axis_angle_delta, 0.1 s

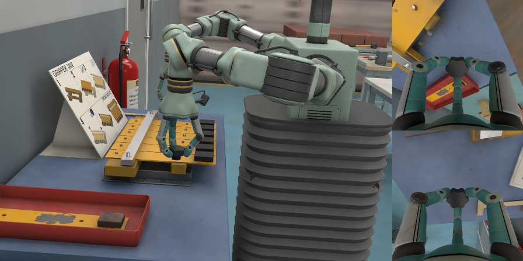R 484 -244 101, 0 0 -100, 81 -59 0, 33, tips 0 -24 146, 20 12 146, -23 13 146. L 404 374 133, 1 0 -100, -98 17 -1, 33, tips 0 25 146, 23 -13 145, -20 -12 145. Base. Camera 315 1422 516, 4 -95 -30, -100 -6 5

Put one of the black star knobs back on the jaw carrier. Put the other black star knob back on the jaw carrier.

right position: 0.9 1.6 3.3; rotation: -0.01 0.03 1.00 4.6; gripper: 1.9; thumb: 0.0 1.7 -0.8; index: -2.2 -1.4 -1.3; middle: 2.3 -1.4 -1.3
left position: 3.4 -1.8 1.3; rotation: 0.00 0.01 1.00 16.6; gripper: 1.9; thumb: 0.0 -1.9 -0.9; index: -2.3 1.5 -1.3; middle: 2.1 1.2 -1.1
base: 0.0 0.0 0.0
